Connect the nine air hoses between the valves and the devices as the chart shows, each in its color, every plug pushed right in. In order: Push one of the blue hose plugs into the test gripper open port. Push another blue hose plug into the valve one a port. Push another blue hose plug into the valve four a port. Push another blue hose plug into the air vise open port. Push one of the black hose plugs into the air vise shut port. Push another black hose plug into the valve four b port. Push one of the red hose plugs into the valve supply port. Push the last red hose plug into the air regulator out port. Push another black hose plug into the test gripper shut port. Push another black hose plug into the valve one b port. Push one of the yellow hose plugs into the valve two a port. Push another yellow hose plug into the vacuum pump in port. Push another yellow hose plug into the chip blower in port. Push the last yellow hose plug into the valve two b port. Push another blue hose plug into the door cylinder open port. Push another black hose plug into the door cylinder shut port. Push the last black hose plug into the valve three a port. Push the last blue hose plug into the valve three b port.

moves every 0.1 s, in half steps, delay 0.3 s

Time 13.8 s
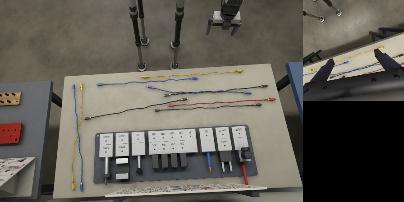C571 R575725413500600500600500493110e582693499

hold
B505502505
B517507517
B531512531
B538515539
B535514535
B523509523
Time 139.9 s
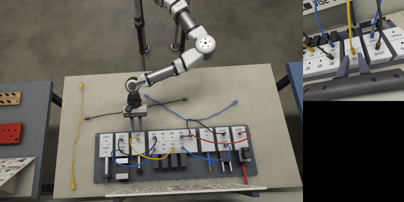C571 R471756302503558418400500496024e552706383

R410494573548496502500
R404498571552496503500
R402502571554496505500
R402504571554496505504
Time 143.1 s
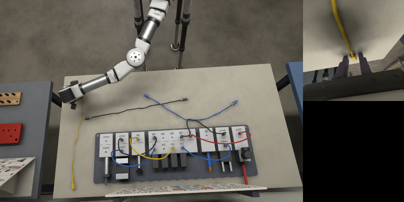C571 R388777372493582557401500487028e471726382

hold
hold
hold
hold
hold
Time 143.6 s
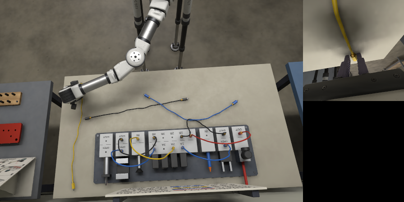C571 R388777372493582557401500488015e471726382

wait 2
R506490498
R514472493
R529442485
R545422480
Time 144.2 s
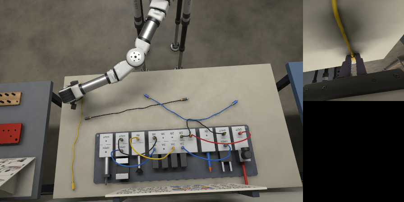C571 R388777372493582557401500487014e471726382

R569420480498500500500
R589434483496500500500e594470469
R605458487494500498500e612470474
R615480492492500498500e619468480
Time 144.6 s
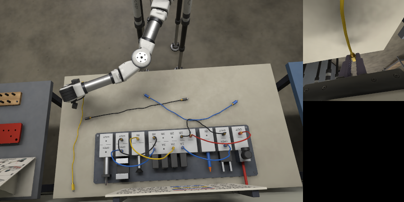C571 R396764368492582556401500487014e478722378

R620492494492502498500e625480492
R620494496492502498500
R620496496492502498500e618476510
R620498496492500498500e613466516
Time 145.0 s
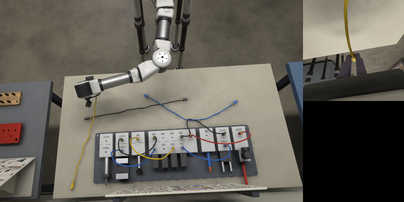C571 R419756366493586551401500487014e502716372

R620496496492500498500
R620496496490502497500
R620496496490502497500e602480539
R620496496492500498500e600462545
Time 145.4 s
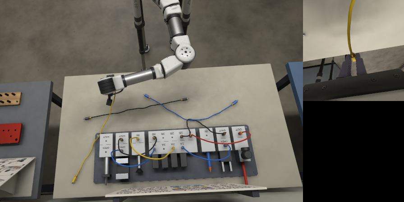C571 R444755365494589545401500487014e527711374

R620496496492500500500e595462553
R620498498490502499500e591482559
R618498496490502497500
R618496496490500497500e575470566
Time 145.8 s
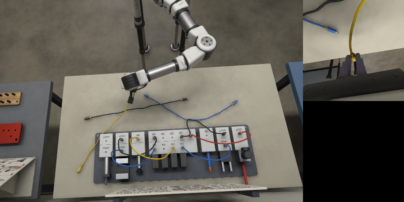C571 R470754364495592539401500488014e550706382

R620496496490500497500e570456572
R620494496490500497500
R620494498492500498500
R620498498492502498500
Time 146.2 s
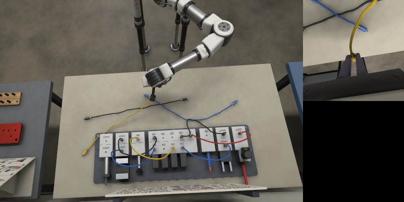C571 R496754363496595532401500489014e569701396

R618496496490502497500
R618496496490500497500
R618496496490500499500
R619496492488500499500
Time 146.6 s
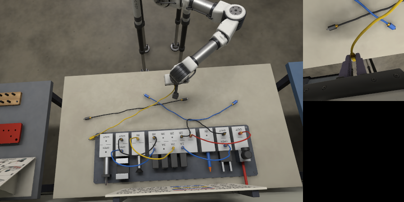C571 R522753362497597525401500490014e583696413

R613490476478502497500
R601484453464502494500e521508559
R564478423448502493500
R527476397436502493500
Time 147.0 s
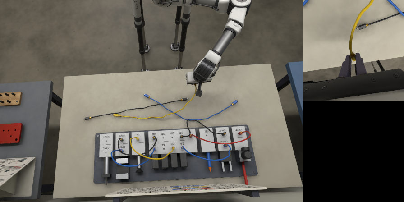C571 R547752361497599517401499490014e591696429

R500476382432504492500
R486478379430504494500
R482486383432504494500
R484498387438504495500
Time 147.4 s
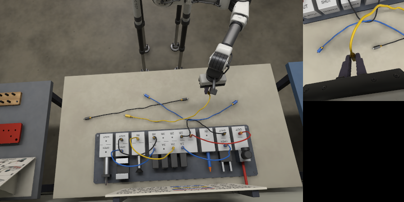C571 R559748343502597478400500491014e594698438

R487514395448504497500
R491528405458502500500
R494540418466502500500
R498544426472502499500
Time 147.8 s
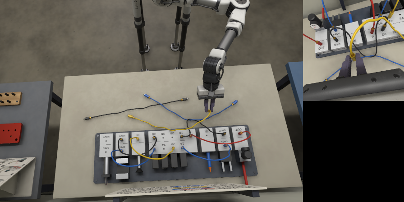C571 R557746318504577437400501494014e594708437

R497538444480502499500
R496526462486500499500
R495512480
hold
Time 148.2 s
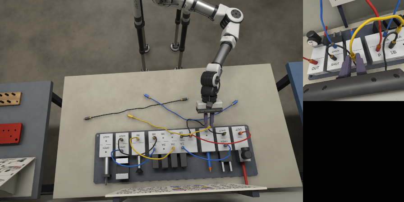C571 R557754301504561421400500495014e591722431

hold
R498502500
hold
hold
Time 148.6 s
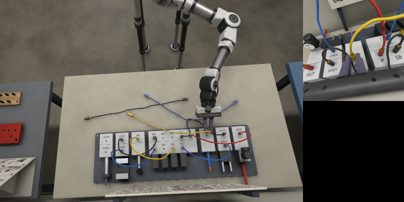C571 R556756298504558418400500495014e589727429

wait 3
R500506494
R501512488
R499514488
R498514492
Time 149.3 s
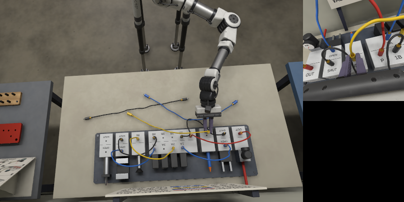C571 R556756298504558418400500495014e589727429

R500514498
R500516500
R500518500
R500522500
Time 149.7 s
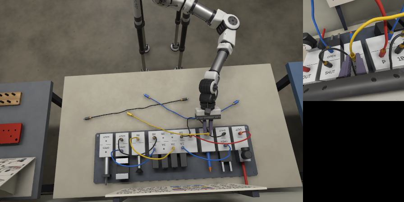C571 R556759295504558418400500495014e587728427

R500528500
R500532500
hold
hold
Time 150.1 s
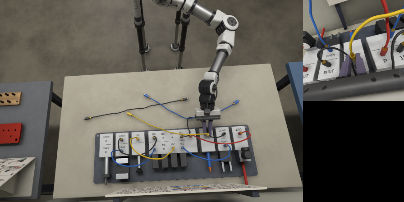C571 R556761295504556418400500495014e587730428

R498512500506500500515
R498504500506500500510
R498502500
hold
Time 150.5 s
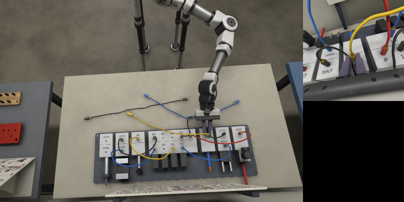C571 R556762295504556417400500495014e587732428

hold
hold
hold
hold
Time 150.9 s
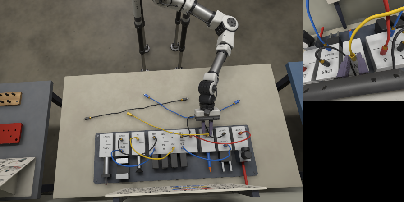C571 R556762295504557418400500496024e587731428

R501492512
R501482528
R497464550e520484541
R494454568e525478555
R496454582502498502500e525476561
